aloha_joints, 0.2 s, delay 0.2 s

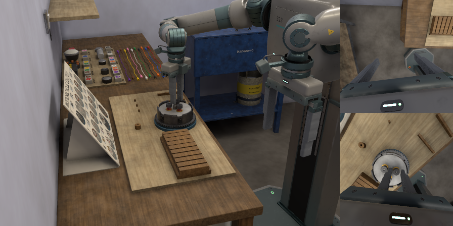R joints 62 54 -67 132 -103 100 139, 449 -256 906, 0 0 -100, -91 -42 -1, 32. L joints -27 121 27 124 112 -73 45, 455 391 1080, 0 0 -100, 0 -100 0, 128. Torso joints 718. Base. Camera 1021 977 1552, -36 -81 -46, -91 41 -2
[-0.464, 2.110, 0.476, 2.166, 1.950, -1.269, 0.787, 1.00, 1.079, 0.938, -1.174, 2.303, -1.797, 1.745, 2.425, 0.25, 0.718, 0.000, 0.000, 0.000]

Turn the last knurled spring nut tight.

[-0.464, 2.110, 0.476, 2.166, 1.950, -1.269, 0.787, 1.00, 1.112, 0.936, -1.154, 2.312, -1.750, 1.772, 2.438, 0.25, 0.718, 0.000, 0.000, 0.000]
